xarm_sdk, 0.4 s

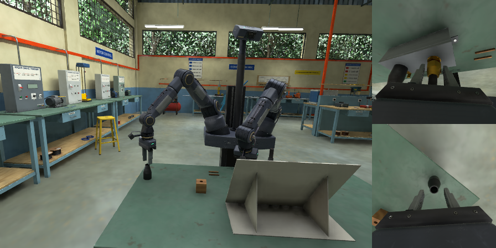R 418 -551 106, 0 0 -100, -74 -67 0, 50. L 417 -21 103, -44 21 -87, -43 -90 -1, 46. Base. Camera 1428 -295 515, -98 -5 -19, -6 100 3
right.set_servo_cartesian([418.1, -551.1, 105.6, -179.8, -0.1, -47.9])
right.set_gripper_position(390)
left.set_servo_cartesian([417.3, -20.7, 103.1, -179.6, 29.0, -25.4])
left.set_gripper_position(353)
base.move(0.0, 0.0, 0.0)

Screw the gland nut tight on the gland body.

right.set_servo_cartesian([418.0, -551.2, 105.7, -179.8, -0.1, -47.9])
left.set_servo_cartesian([417.6, -18.9, 103.8, -179.8, 28.8, 24.7])
